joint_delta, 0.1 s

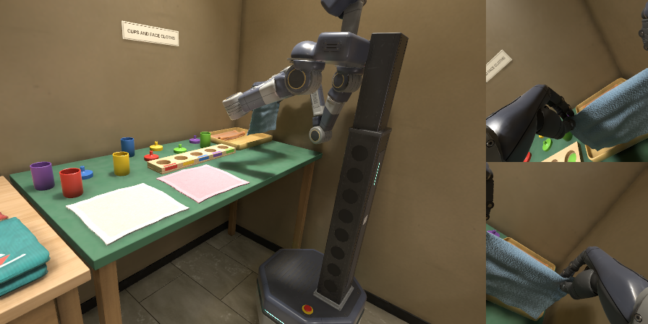R joints 23 25 -8 134 18 -97 -1, 463 -241 261, 41 4 -91, 91 0 41, 8, tips 12 37 125, 22 51 126, 4 69 125, -13 53 121, -28 55 109. L joints 3 66 -71 113 6 -110 74, 464 -41 262, 42 -4 -91, -91 0 -42, 4, tips 15 -35 125, 21 -54 126, 4 -55 126, -13 -47 122, -28 -50 109. Torso joints 577. Base. Camera -379 1089 417, 59 -74 -33, -77 -64 7

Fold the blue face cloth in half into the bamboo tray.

R494521487471488516511492t503506499i499495498m500500500r500500500l500500500 L515504510482507529484496t499498499i500502499m500501500r500500500l500500500 B500500500
